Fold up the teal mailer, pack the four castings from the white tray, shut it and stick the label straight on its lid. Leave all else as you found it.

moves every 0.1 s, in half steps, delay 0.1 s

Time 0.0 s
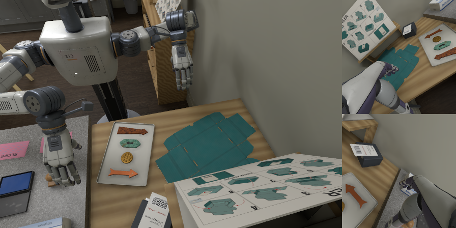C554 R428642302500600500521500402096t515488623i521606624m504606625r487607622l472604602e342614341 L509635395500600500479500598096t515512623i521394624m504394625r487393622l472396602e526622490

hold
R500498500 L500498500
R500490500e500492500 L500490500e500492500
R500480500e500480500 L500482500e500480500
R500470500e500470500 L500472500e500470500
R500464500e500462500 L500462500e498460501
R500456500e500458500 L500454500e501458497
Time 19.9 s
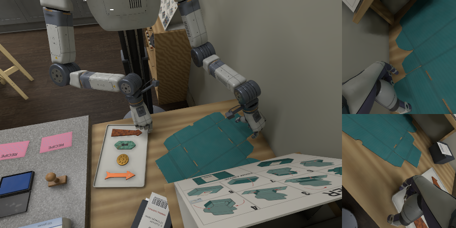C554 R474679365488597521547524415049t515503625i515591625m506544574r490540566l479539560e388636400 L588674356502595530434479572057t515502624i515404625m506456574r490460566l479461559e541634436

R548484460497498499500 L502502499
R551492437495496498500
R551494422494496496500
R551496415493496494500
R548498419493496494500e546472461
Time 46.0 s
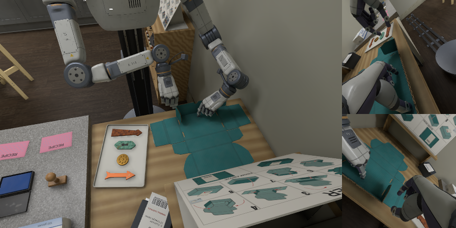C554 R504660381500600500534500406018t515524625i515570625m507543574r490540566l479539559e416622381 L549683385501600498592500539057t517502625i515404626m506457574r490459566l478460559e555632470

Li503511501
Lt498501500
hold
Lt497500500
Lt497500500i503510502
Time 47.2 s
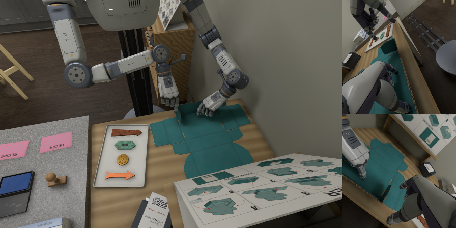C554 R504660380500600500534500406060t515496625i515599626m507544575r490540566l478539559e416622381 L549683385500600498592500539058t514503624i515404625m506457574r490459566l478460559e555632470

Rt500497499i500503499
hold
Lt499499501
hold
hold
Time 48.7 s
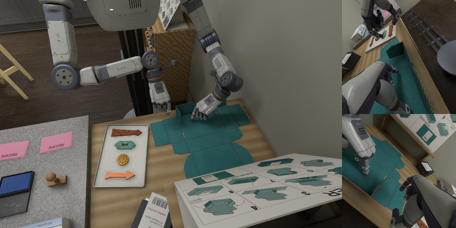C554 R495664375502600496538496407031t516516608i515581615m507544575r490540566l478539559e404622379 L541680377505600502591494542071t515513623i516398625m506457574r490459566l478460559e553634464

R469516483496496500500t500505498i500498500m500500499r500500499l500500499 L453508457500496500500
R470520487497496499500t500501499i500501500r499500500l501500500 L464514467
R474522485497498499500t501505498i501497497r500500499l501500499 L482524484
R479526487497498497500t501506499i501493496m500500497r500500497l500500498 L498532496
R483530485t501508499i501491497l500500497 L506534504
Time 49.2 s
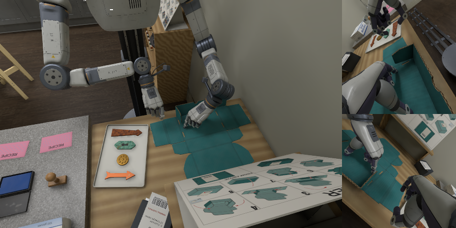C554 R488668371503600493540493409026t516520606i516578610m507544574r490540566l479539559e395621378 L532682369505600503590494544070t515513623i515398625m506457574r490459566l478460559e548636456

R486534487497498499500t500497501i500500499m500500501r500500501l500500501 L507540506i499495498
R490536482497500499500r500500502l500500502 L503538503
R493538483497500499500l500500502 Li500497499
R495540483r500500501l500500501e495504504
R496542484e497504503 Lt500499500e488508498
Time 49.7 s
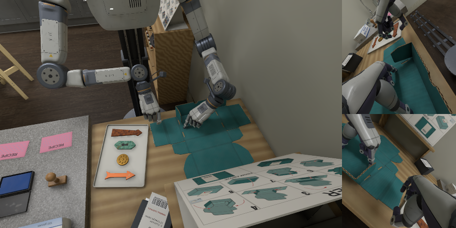C554 R485676369504599490541489409025t516519607i516575608m507544574r490540565l478539559e391622380 L533684369501600499590499543073t515513623i515394624m506457574r490459566l478460559e548636456

R497540484497500499500e497504503
R496534486
R498520490 Li499500500
hold
R501504493
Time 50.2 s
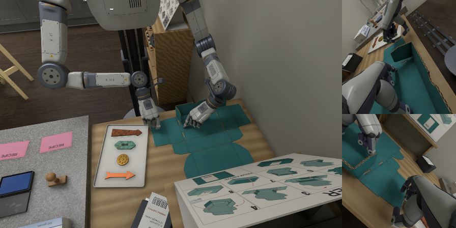C554 R484683367505599489541488409025t516519607i516575608m507544574r490540566l478539559e390623381 L533684370501600499590499543073t515512622i515393623m506457574r490459566l478460559e547637456

hold
Lt499499500
Li499501500
Lt500497500
Lt500496501
R501510491 Lt500495501i499502501
R500520489
R497526488 Li499503501
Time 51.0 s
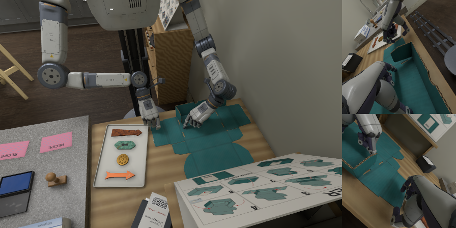C554 R484683367505599488541487409025t516519607i516575608m507544574r490540566l478539559e390623381 L534684370501600499590499543073t515512622i515393623m506457574r490459566l478460559e547637456

R497528488502500499500
R500522485 Lt500496501i499504501
R505512481
R505508476
R506508473 Li500505502
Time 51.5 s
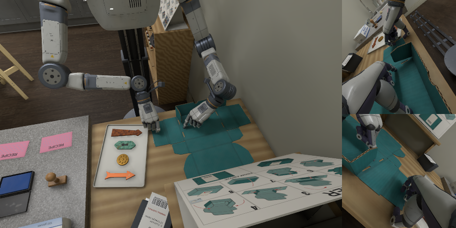C554 R484687365505599489541488409025t516519606i516575608m507544574r490540566l478539559e390624382 L533684370501600499590499543072t515512622i515393623m506457574r490459566l478460559e547637456

R505502476
R504494479500500500500 Li501506502
R504488483
R503486488 Li502507503
R502492499
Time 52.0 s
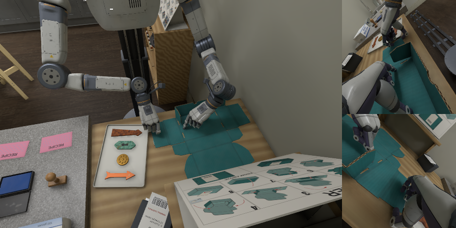C554 R484686362505599490541488409027t516517608i516575608m507544574r490540566l478539559e390623381 L533684369502600500590499544072t516511622i514392622m506457574r490459566l478460559e547637456

R498502510t500502498e498500501 Li503508503
R497514512 Li503509503
R498522505
R502520495t500500501
R505512487 Lt499496501i503510504
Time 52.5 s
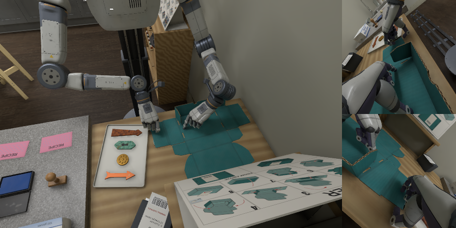C554 R484686364505599489541488409025t517519606i516575608m507544574r490540566l478539559e390623381 L533684369502600500590499544072t516511623i514392623m506457574r490459566l478460559e547637456

R505508481t500499501 Li503511504
R505506476 Lt499496501
R505500481499500503500 Li503511504
R505492485497498503500 Li503512504
R505480487496498506500
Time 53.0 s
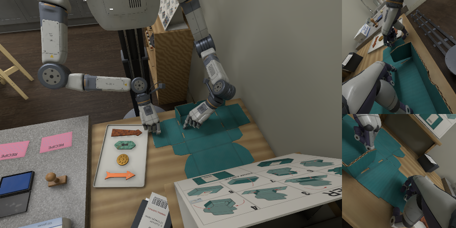C554 R484687363505599489541488410027t517518607i516575608m507544574r490540566l478539559e391623381 L533684369502600499590499544072t516512623i514393623m506457574r490459566l478460559e547637456

R508468488492498508500 Lt498496501
R513458490491496510500t499502499e520484481 Li503512504
R517452493488496514500e529482477
R524448494487494516500t498503498 Li504512504
R528446495487496516500t498504498 Li504512504
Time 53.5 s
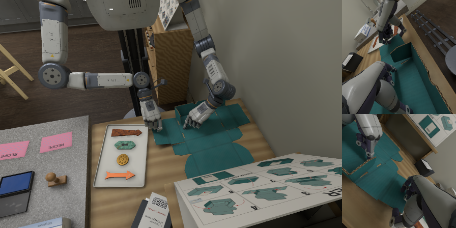C554 R485679362498599484544486411028t517516608i516575608m507544574r490540566l478539559e394621378 L533684369502600499590499544072t515512623i514394623m506457574r490459566l478460559e546637456

R535444496487496514500
R540448496487496514500t499505497
R543454499487494514500 Li504513504
R545458498487496514500
R530468509491496510500e546486496 Li505513504
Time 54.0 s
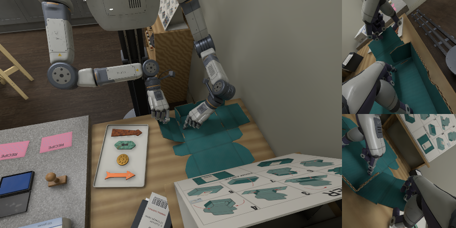C554 R492667364487595473550483415027t517518607i516575608m507544574r490540566l478539559e405618375 L533684369502600499589499545071t515511623i514394623m506457574r490459566l478460559e546637456

R512478519497498503500t500504498e521492498 L503532507t498497500
R500478515508494494500 L503516507i505514504
R500472504518490486500t499500500 L503494507i505515505
R499474494518490486500t500498501 L503472507t498497501
Rt500497502 L502454506t501501500
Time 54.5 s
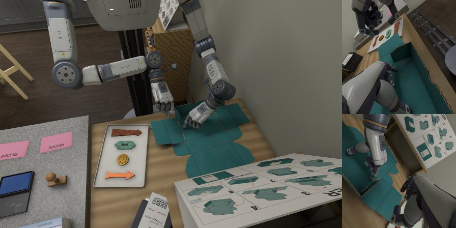C554 R495660367489596473554483417023t516522605i516575608m507544574r490540566l478539559e408616374 L533683369502600501589498545067t514508623i516396624m506457574r490459566l478460559e547637456

L502460504t502503501i499500500
L501478502t501504500i497490497
Li497488497
Lt500501500i497491497
hold
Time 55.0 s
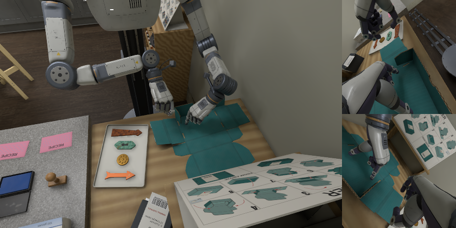C554 R496658367493597477555485418025t516519607i516575608m507544574r490540566l478539559e405615373 L533676370505600503590494544069t515512623i517399625m506457574r490459566l478460559e549636456

hold
hold
R499500503
R497498503
R497498503
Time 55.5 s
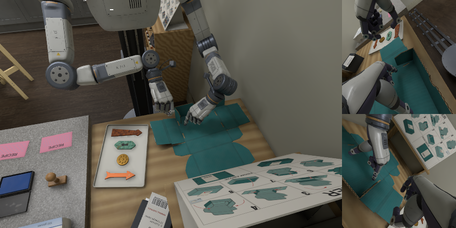C554 R496658367493597477555485418025t516519607i516575608m507544574r490540566l478539559e405615373 L533676370505600503590494544071t515512623i515395624m506457574r490459566l478460559e549635456

hold
hold
R511504476509490492500 L533502510500492500500t500497501i500503501
R522508449520482485500 L563504521500484500500t500496501i500505501
R527512430523476484500e459470476 L586506529500478500500t500491502i500509502m500500499r500500499
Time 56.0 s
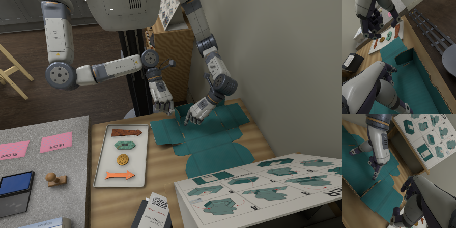C554 R495658367493597478556485418025t516519607i516575608m507544574r490540566l478539559e404615373 L534676370505600503590494544071t515512623i515395624m506457574r490459566l478460559e549635456

R528512432521472487500e469466474 L579510527500480500500t500494501i500506501m500500501r500500501
R528514432514466492500e480464474 L554522519500486500500t500495500i500504500
R528518432508460494500e491462473 L524538510t500490502i500512502m500500499r500500499l501500499
R524520429505458496500 L505540502t500499500i500501500m500499500r500501500l501501501
R522522430504458498500 L502536499t500492501i500509501m500500498r500500499l500500499
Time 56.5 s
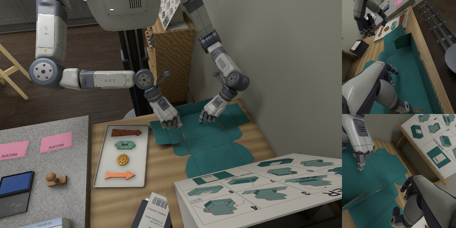C554 R503662351506600493574491434025t516519607i516575608m507544574r490540566l478539559e398608367 L550680375504600503582495556055t515501625i515406626m506457574r490459566l479460559e553634463

R522522434502458499500 L503536503t501485500i501514500m500500497r500500497l500500498
R525524437500458500500 L504546505t501481500i501518500
R523532447500458500500 L507546506505500496500t500508499i500492499m500500502r500500501l500500501
R521542458502458499500 L509546507t499516498i499489498m500500503
R516552471502458499500 Lt499520498i499487498
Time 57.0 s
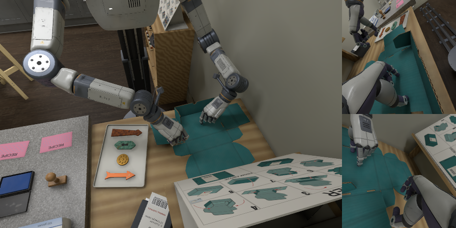C554 R507667337507600497593492463025t516519607i516575608m507544574r490540566l478539559e404597361 L549682375501600499583499556035t516485626i516413626m506457572r490460563l479461557e552634463

R515560483500458500500 Li499488498
R511566495500458500500 Lt500503500
R506566499500460500500 Li498492499
R504546498500472500500 Lt500499500
hold
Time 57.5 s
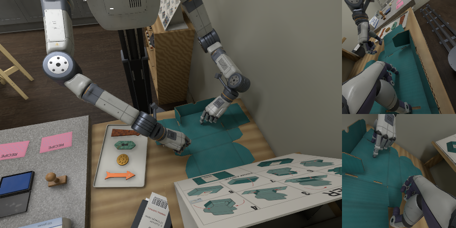C554 R510680335508600500600492497025t516519607i516575608m507544574r490540566l478539559e415603365 L551683376500600499583501556058t515504624i516405625m506456574r490460566l478461559e553634464

Lt500498500
R503504492502500499500 Lt500497501i499500500
Lt501492501i500507500m500500497r500500498l501500498
Lt501491502i500508501r500500497
Lt501490501i500509501m500500497l501500497
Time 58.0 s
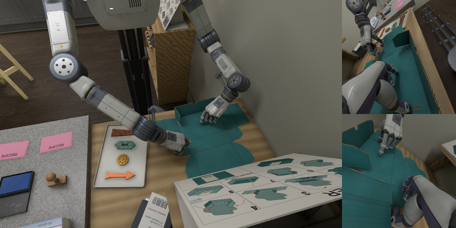C554 R510682336508600500600492502025t516519607i516575608m507544574r490540566l478539559e416605367 L551683376500600498583501556057t515503625i516406626m506456574r490460565l479461559e552634464

Lt500493501i499505501m500500497r500500497
Lt500495500i499502500m500500497r500500497l500500498
R507508491 Lt500498500i499500500m500500497l500500498
R508510488 Lt500499500i499499500r499499498l500499499
Lt501500500m500500501r499499500
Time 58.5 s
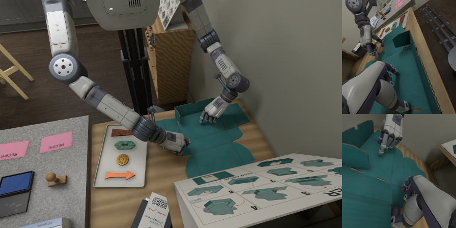C554 R510682335508600500600492502025t516519607i516575608m507544574r490540566l478539559e417605367 L550682375500600499583500556052t515500625i516408625m506456568r491460561l479461555e552634463

Lt500501500i499498500r500499502l500500501
Lm500500503r500500503l500501502
Ll500501502
Lm500500502l500500502
R505508491 Li499497500m500500502r500500501
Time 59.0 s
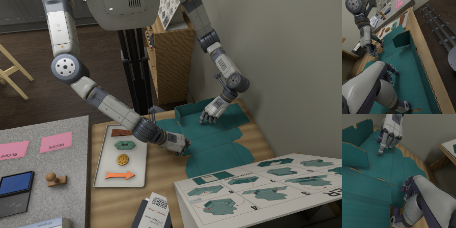C554 R510683335508600500600492502025t516519607i516575608m507544574r490540566l478539559e418606368 L550682375501600499583500556053t515500625i516408625m506456571r490459563l478461557e552634463

R508516488500498500500 Lt500502499r500500501
R510526487500496500500 Lr500500501l501500501
R511532485501494502500 Lm500500501
R512528486501494502500 Lr500500501
R515520494
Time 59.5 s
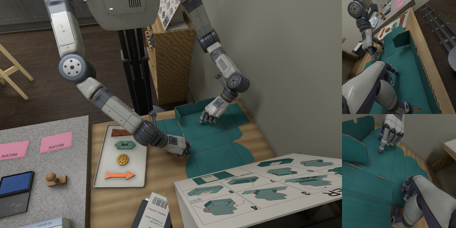C554 R511687334508600500600492505025t516519607i516575608m507544574r490540566l478539559e422607370 L551683375500600499583501556055t515501624i516407625m506456573r490459564l479460558e552634464

R518512497
R520510500
R522506500
R520494500
R520480500
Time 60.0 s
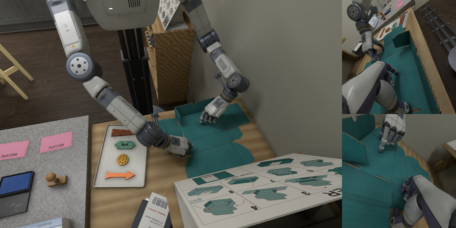C554 R513687334507600500600493506028t516517607i516575608m507544574r490540566l478539559e428607372 L550682375500600498583501556054t515501624i515408625m506456573r490459565l479460558e552634463

R522468501 Li500495500m500500501r500501501l500501501
R528460504t501504497e489476479
R538458508e501474482 Li499494500l500500501
R548462510t501505496e513476490 Lt500501500i499493499
R556470515t501506497e526482500 Li499492499
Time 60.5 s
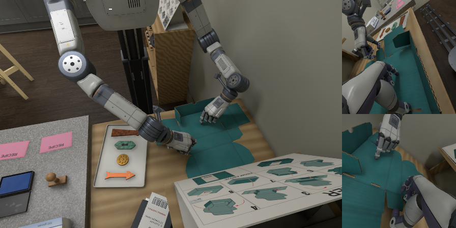C554 R516678335508600500600492506028t516516607i516575608m507544574r490540566l478539559e425603368 L550682375500600498583501556054t515501624i515408626m506456574r490460566l479461559e552634464

R562482517t501505498e538486508 Li499491498
R563500516502502499500t501504498
R561514511503508497500 Li500491498
R554526505501516493500t501499501
R549524499500526489500t501498501
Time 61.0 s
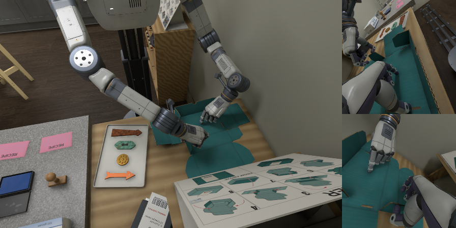C554 R528674339508600500600492505022t517522604i516575608m507544574r490540566l478539559e433600370 L551683376500600498583501556057t515502624i515405625m506456574r490460566l479461559e552634464

R542530497500534489500t500498501 Li499493499
R539534494501538491500t499498501
R534540494499540494500t499498501 Lt500500501i499492499
R527542493498536496500t499498501
R521540493498528496500t499499501e525516528
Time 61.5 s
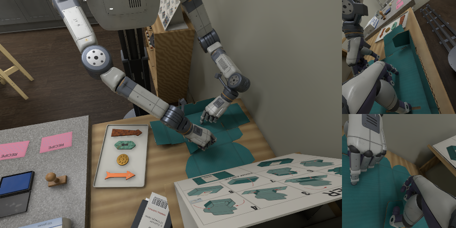C554 R538680340515599496596484475025t517519606i516575608m507544574r490540566l478539559e440603375 L551683376500600499583501556056t515502625i516405626m506456574r490460566l479461559e553634464

R514534492499520498500t499499500e522522532
R508524492t499500500 Lt500501499
R505514491500506500500 Li498491497
hold
Li498491497
